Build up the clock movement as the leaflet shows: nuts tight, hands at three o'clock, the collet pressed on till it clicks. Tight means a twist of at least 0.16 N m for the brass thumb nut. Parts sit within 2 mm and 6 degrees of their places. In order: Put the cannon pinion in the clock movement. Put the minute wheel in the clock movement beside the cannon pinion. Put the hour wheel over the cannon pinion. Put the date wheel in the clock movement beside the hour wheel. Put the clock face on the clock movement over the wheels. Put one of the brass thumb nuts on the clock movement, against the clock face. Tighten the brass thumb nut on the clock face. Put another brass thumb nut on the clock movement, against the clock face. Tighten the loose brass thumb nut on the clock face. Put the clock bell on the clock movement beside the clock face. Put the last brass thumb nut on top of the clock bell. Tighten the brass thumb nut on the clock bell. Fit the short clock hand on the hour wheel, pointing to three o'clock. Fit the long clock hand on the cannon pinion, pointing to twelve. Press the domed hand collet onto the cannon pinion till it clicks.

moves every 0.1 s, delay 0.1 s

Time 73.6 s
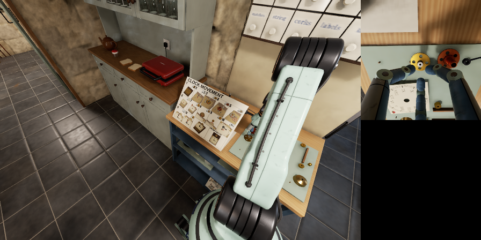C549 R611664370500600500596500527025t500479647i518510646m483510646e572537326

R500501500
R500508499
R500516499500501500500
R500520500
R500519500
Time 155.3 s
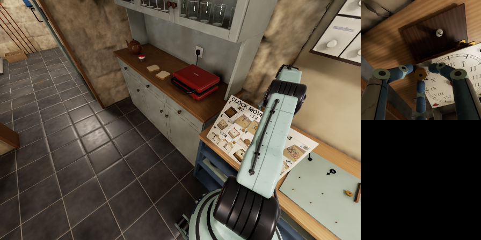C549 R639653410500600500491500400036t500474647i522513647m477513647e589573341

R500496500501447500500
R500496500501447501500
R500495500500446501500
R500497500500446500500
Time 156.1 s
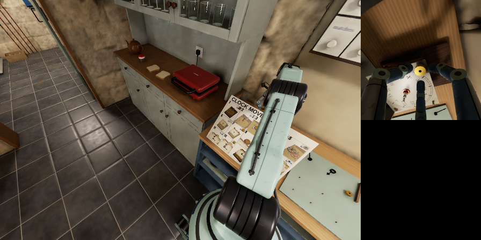C549 R639651410500600500600500499036t500474647i522513647m477513647e588572340

R500499500500446501500
R500500500500447501500
R500501500500445500500
R500500500501445500500
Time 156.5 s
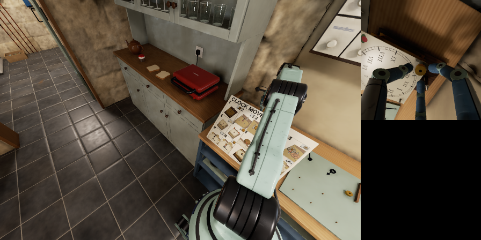C549 R639651410500600500569500573036t500474647i522513647m477513647e588572340

R500500500500447501500
R500500500500446500500
R500500500501445500500
R500499500500447500500
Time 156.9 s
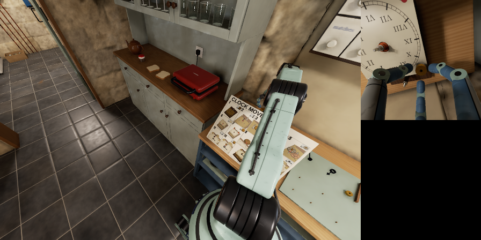C549 R639651410500600500494500600036t500474647i522513647m477513647e588572340

R500500500500446500500
R500501500500447501500
R500501500500446501500
R500502500501446500500
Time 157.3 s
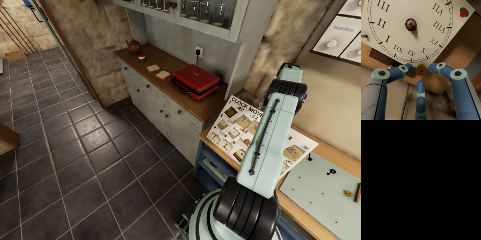C549 R639651410500600500422500563036t500474647i522513647m477513647e589573341

R500504500501446500500
R500506500500446500500
R500507500500446500500
R500508500501446500500
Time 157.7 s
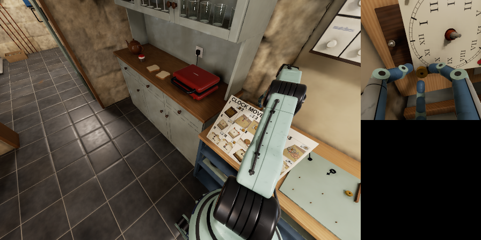C549 R639653410500600500401500485036t500474647i522513647m477513647e589574341

R500508500501447500500
R500505500500460500500
R500503500500481500500
R501503500500495500500
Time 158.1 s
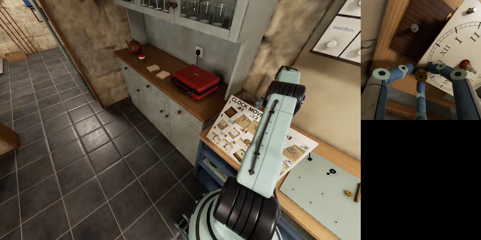C549 R639655410500600500425500434036t500474647i521514646m477513647e589574341

Ri502498501
Ri503498501
R500501501
R500497501i504497502
R501496501i504498502
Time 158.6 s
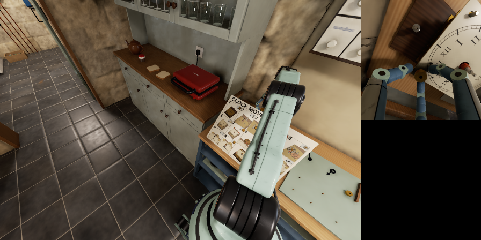C549 R639655410500600499426500433036t500474647i522513646m477513647e589574341

R501497500i501500501
Ri499501499
Ri498501499
hold
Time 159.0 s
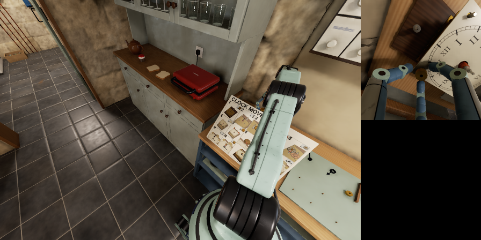C549 R639654410500600500426500433037t500474647i523513647m477513647e589574341

R499500500t500505500i495498500m505497500
R498500500501501500500
Rt500505500i495497500m505497500
Rt500505500i495497500m505497500
Rt500505500i495497500m505497500
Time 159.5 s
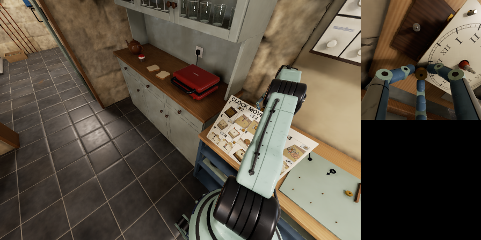C549 R638654410500600501425500434026t500479647i518510647m482510647e588573341

Rt500505500i495497500m505497500
R500500500500512500500i500500499m501500499
R500500500500535500500t500506497i491495495m509495495
R500501500499550500500t500511494i484491491m515491491
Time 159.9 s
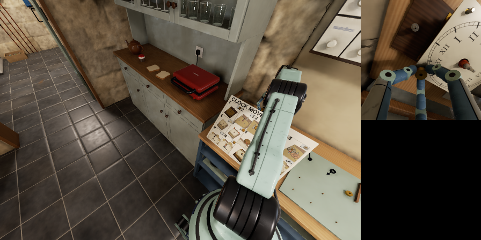C549 R638654410500600501416500446021t500482647i517509647m484510648e588572341

R500500500499553500500t500514492i480490489m518488489
R500500500500553500500t500515492i480489488m519487488
R500500500500555500500m518487489
R500499500500556500500
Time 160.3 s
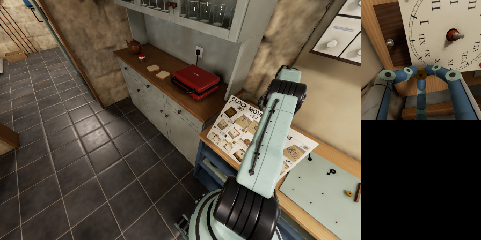C549 R638654410500600501403500524018t500483646i515509646m486509646e588573341

R500499500500555500500i481489489
R500499500499554500500
R500499500499555501500
R500500500500554500500
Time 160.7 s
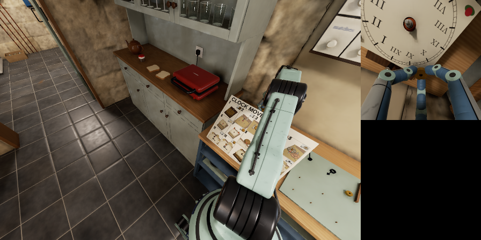C549 R638654410500600500453500589018t500483646i515508646m486509646e589573341

R500500499500555500500
R500499500500556500500
R500499500499555500500
R500499500499554500500i481490489m516487489
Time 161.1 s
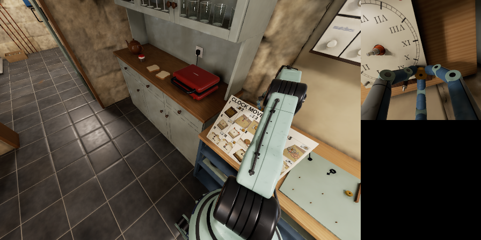C549 R638654410500600500535500593018t500483646i515508646m486509646e588573341

R500500500500555500500
R500500500500554500500
R500499500500555500500
R500500500500554500500
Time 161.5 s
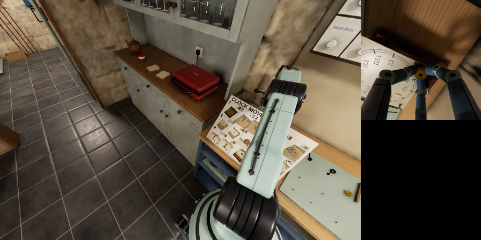C549 R638654410500600500593500537018t500483646i514509646m485508646e589573341

R500500500500555500500
R500499500500554500500
R500500500499555500500
R500500500499554500500
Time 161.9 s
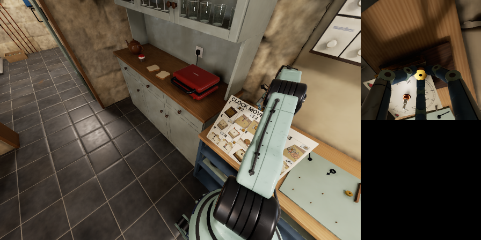C549 R638654410500600501589500455018t500483646i514509646m485508646e589573341

R500500500500554500500
R500500500500555500500
R500499500499554500500i483488490m517487489
R500500500499555500500
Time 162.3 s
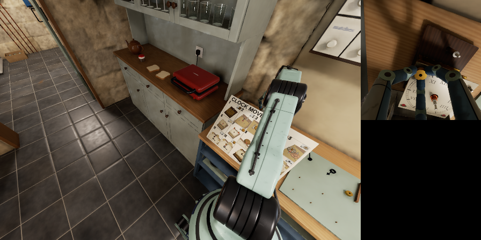C549 R638654410500600500526501404018t500483646i514509646m485508646e589573341

R500500500500555500500
R500500500500542500500
R500500501500520500500
Rt500513494i485490492m514488491
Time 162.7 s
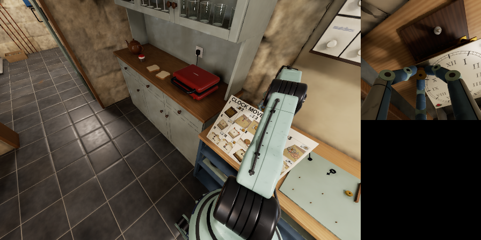C549 R638655410500600501459500409018t500483646i514509646m485508646e589573341

Rt500512495i487491493m512489493
Rt500513493i485490491m514488491
Rt500507497i492495496m507494496
Rt500500499i499500500m501500500
Rt500498500i502501500m498501500
R500500500t500496500i503502500m497502500
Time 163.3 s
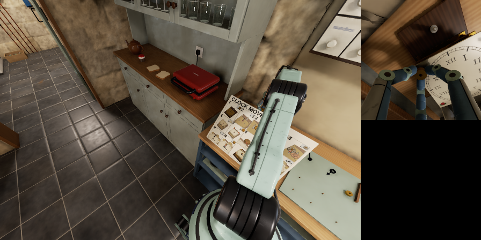C549 R638654410500600501458501409021t500482646i515510647m484509647e589573341

Rt500492500i507503499m493503499
Ri507503499m493503499
Rt500496500i505502500m496502500
hold
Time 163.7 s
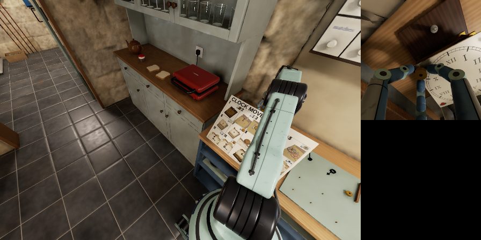C549 R638654410500600501458501409035t500474646i522512646m478512646e589573341

R500499500500496500500
R500498500500490500500
R500498500500477500500
R500497500500460500500
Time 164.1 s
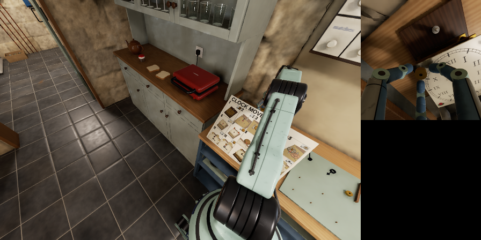C549 R638654410500600501469501405036t500474646i523513646m477513647e589572341

R500496500500449500500
R500496500501447500500
R500496500501447500500
R500496500500446500500
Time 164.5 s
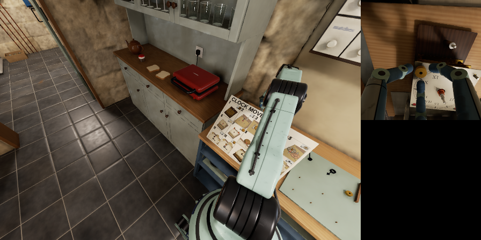C549 R638652410500600501543501410036t500474646i523513646m477513647e588572340

R500497500500447500500
R500499500501446500500
R500499500501447500500
R500500500500447500500
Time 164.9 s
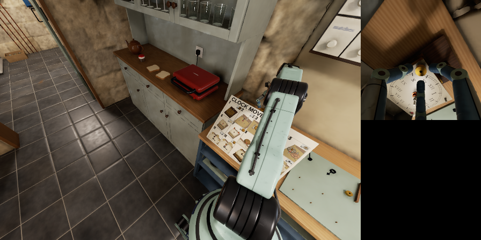C549 R638651410500600501595500469036t500474646i523513646m477513647e588571340

R500500500500446500500
R500501500501446500500
R500500500501446500500
R500500500500446500500
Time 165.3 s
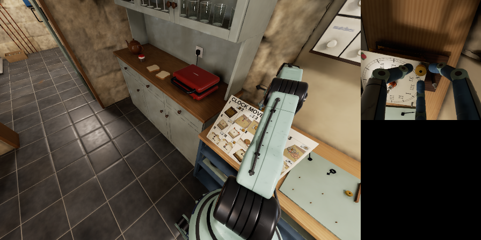C549 R638651410500600501587500550036t500474646i523513646m477513647e588571340

R500500500500447500500
R500500500500446500500
R500500500500446500500
R500500500500446500500
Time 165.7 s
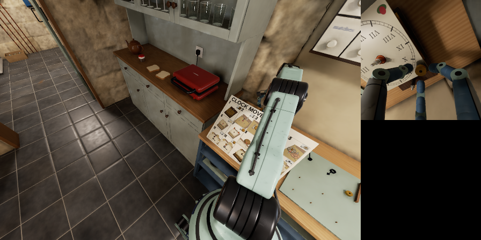C549 R638651410500600500524500597036t500474646i523513646m477513647e588572340

R500500500501446500500
R500500500501446500500
R500500500500446500500
R500501500500447500500
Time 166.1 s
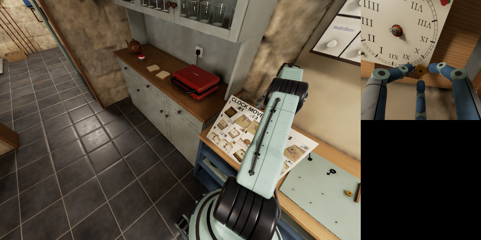C549 R638651410500600501445499584036t500474646i523513646m477513647e588572340

R500502500500446500500
R500503500501447500500
R500504500501447500500
R500504500501446500500
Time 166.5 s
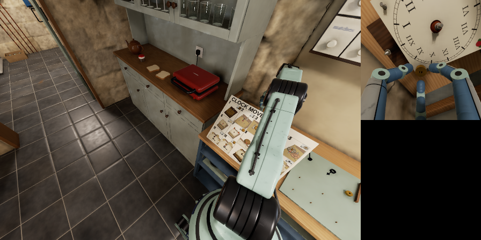C549 R638652410500600501401499516036t500474646i523513646m477513647e589572340

R500505500500447500500
R500505500500447499500
R500503500501459500500
R500501500501481500500
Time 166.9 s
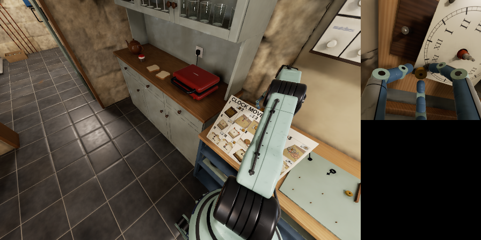C549 R638654410500600500419500441036t500474646i523513646m477513647e589573341

hold
R500500500500500500500
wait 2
Rt500505500i496498500m504498500
R500499500499500500500
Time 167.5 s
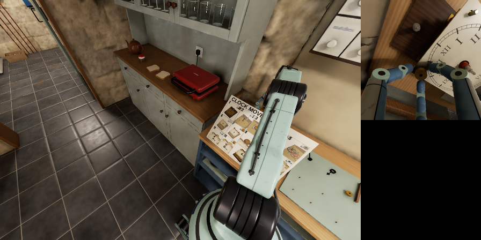C549 R638654410500600501425500433036t500474646i523513647m478513647e589573341

Ri496498500m504498500
Rt500505500i496498500m504498500
Ri496498500m504498500
R500500500500504500500t500504500i496498500m504497500
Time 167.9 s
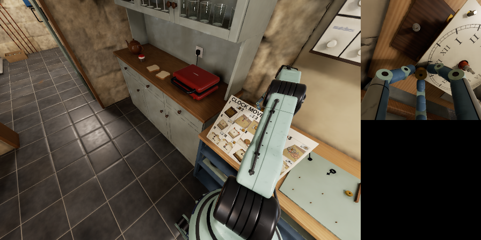C549 R638654410500600500425500433025t500480646i518511647m482510647e589573341

R500500500500523500500t500499500i496497500m505497500
R500500499500544500500t500499500i498499500m500500499
R500500499500553499500t500506497i492497496m507495496
R500501500499555499500t500513495i486493492m514491492
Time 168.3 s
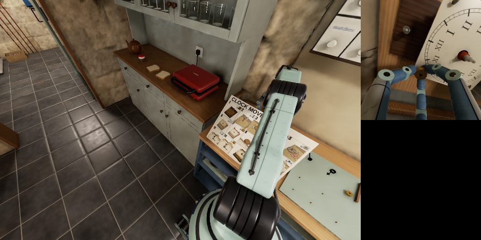C549 R638654409500600500404500473022t500481647i517508647m484511647e588572341

R500500501499555500500t500516492i481490488m520487488
R500500501500556500500t500515493
R500500500500554500500t500514493m517487489
R500499500500555500500m515486489
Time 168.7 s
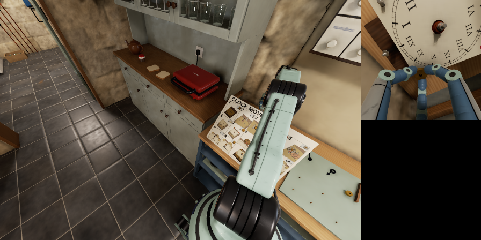C549 R638654410500600500416500554018t500483646i515507646m487511646e588573341

R501500500499554500500
R501500500499555500500
R501499500500555500500
R500500499500555500500
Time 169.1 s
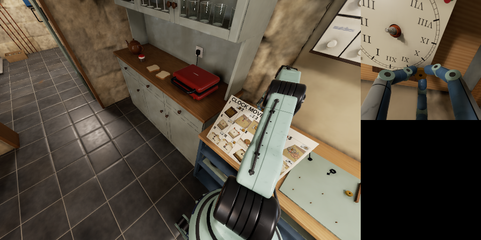C549 R638655410500600500483500599018t500483646i515507646m487511646e589573341

R500500499500555500500
R501500499499556500500i481492490m515485490
R501499499499555500500
R500500499499554499500
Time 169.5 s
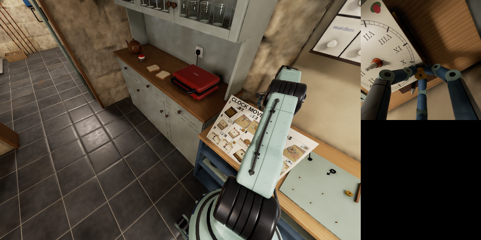C549 R638655410500600500562500578018t500483646i515507646m487511646e589573341

R500500499500554499500
R500500499500555500500
R500500499500555500500
R500500499499555500500
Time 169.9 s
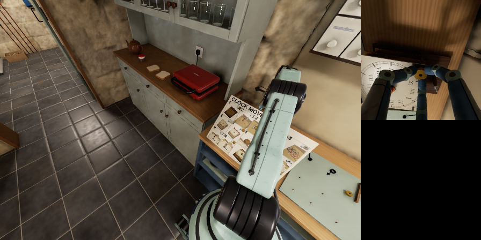C549 R638655410500600500600500506018t500483646i515508646m487511646e588573341

R500500499499554500500
R500500499500554500500
R500500499500554500500
R499500499499555500500
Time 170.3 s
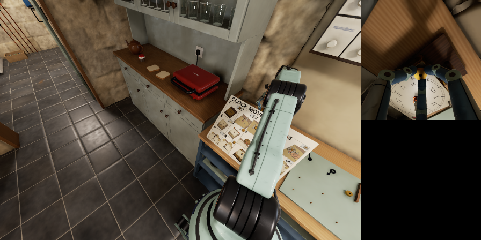C549 R638655410500600500571500430018t500483646i515508646m487510646e589573341

R499500500499555500500
R499500500499555499500
R499500500500555499500
R500500500500551500500
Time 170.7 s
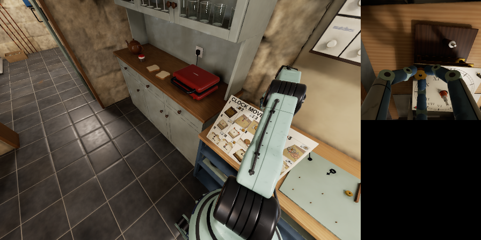C549 R638655410500600500496500400018t500483646i514508646m486510646e588573341

R500500500500532500500
Rt500515493i483491490m515485489
hold
hold
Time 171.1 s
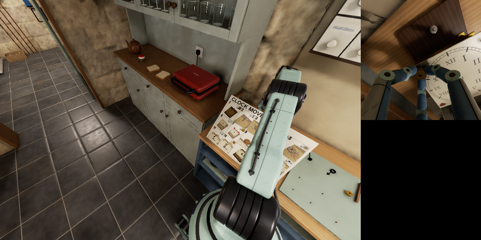C549 R638655409500600500458500409018t500483646i514508646m486510646e588573341

Rt500508497i491495496m508492496
Rt500500499i499500500m501500500
Rt500498500i502501500m498501500
Rt500496500i503502500m497502500
Rt500493500i506504499m493503499
Ri507504500m492502500
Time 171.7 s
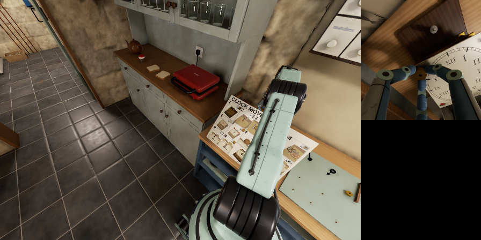C549 R638655410500600500459500409026t500478646i518510646m483512646e588573341

Ri505503500m495501500
hold
R500499500500497500500
R500498500500490500500
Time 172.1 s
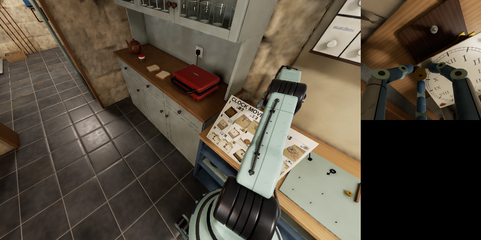C549 R638655410500600500460500408036t500474646i523513646m478513646e588573341

R500497500500477500500
R500497500500460500500
R500496500500451501500
R500496500500447501500
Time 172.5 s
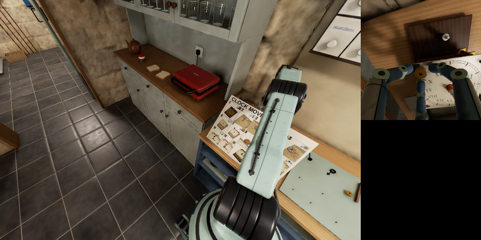C549 R638653410500600500513500401036t500474646i523513646m478513646e588573341

R500496500500446500500
R500496500501445500500
R500497500501447501500
R500499500500446500500
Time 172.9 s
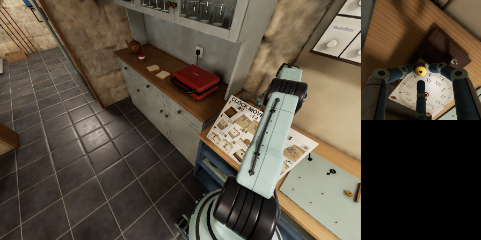C549 R638651410500600500582500442036t500474646i523513646m478513646e588572340

R500500500500446500500
R500500500500447501500
R500500500500447501500
R500500500501447500500
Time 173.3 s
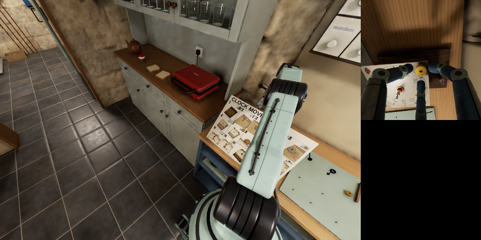C549 R638651410500600500598500521036t500474646i523513646m478513646e588572341

R500500500501447500500
R500500500500446500500
R500500500500446500500
R500500500500448501500
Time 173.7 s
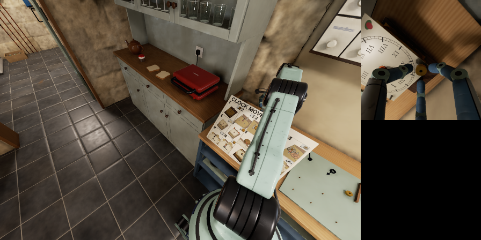C549 R638651410500600500552500585036t500474646i523513646m478513646e588572340

R500500500500446501500
R500500500500447500500
R500500500501446500500
R500500500501446500500
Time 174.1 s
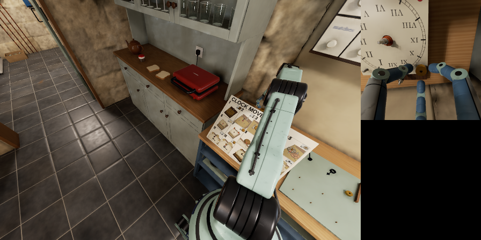C549 R638651410500600500472500596036t500474646i523513646m478513646e588572340

R500500500500447500500
R500500500500447500500
R500502500500447500500
R500503500500447500500
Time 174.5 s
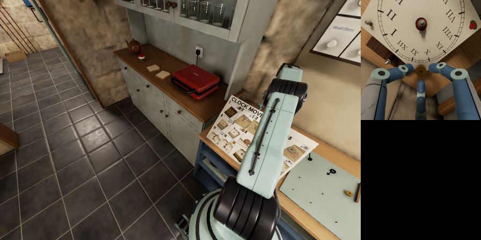C549 R638652410500600500411500545036t500474646i523513646m478513646e588572340

R500504500500447500500
R500504500501447500500
R500505500501446501500
R500505500500446500500
